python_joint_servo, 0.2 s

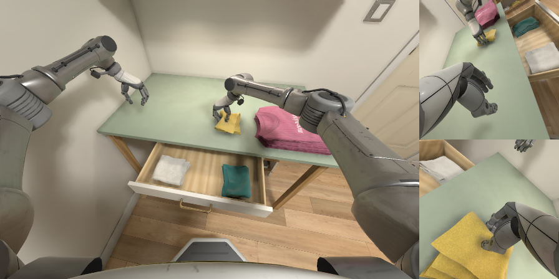R joints 74 31 -72 65 98 -60 -37, 752 -71 784, -3 -15 -99, 19 97 -16, 19, tips 15 30 135, 25 64 136, 7 65 136, -11 67 131. L joints 73 54 -59 60 107 -81 -60, 751 363 903, -4 17 -99, -20 96 17, 36, tips 14 -25 134, 24 -77 135, 6 -76 135, -12 -77 131. Torso joints 633. Base. Head 0 49. Camera 135 1 1329, 65 0 -76, 0 -100 0
right.servo_j([1.299, 0.547, -1.255, 1.132, 1.714, -1.044, -0.646])
right.gripper.move(0.019)
right.move_thumb(0.015, 0.030, 0.135)
right.move_index(0.025, 0.064, 0.136)
right.move_middle(0.007, 0.065, 0.136)
right.move_ring(-0.011, 0.067, 0.131)
left.servo_j([1.278, 0.946, -1.021, 1.039, 1.872, -1.418, -1.044])
left.gripper.move(0.036)
left.move_thumb(0.014, -0.025, 0.134)
left.move_index(0.024, -0.077, 0.135)
left.move_middle(0.006, -0.076, 0.135)
left.move_ring(-0.012, -0.077, 0.131)
torso.move(0.633)
base.move(0.000, 0.000, 0.000)
head.move(0.000, 0.851)

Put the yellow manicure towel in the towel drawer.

right.servo_j([1.293, 0.555, -1.255, 1.143, 1.714, -1.042, -0.644])
right.gripper.move(0.000)
right.move_thumb(0.016, 0.037, 0.134)
right.move_index(0.025, 0.059, 0.135)
right.move_middle(0.007, 0.059, 0.135)
right.move_ring(-0.011, 0.062, 0.131)
left.move_index(0.025, -0.076, 0.135)
left.move_ring(-0.012, -0.078, 0.131)
head.move(-0.003, 0.851)
